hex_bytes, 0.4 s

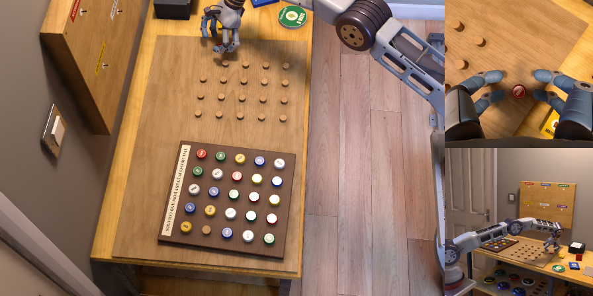R -106 1332 1098, -42 87 -26, -51 1 86, 45, tips 18 -31 131, 18 31 131, -18 31 131, -18 -31 131. Base. Camera 1370, -5 88 48, 100 6 0

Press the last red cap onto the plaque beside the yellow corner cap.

7C97F885A800800800A618008008008007EA8018007DF7FC8008217FD800800800
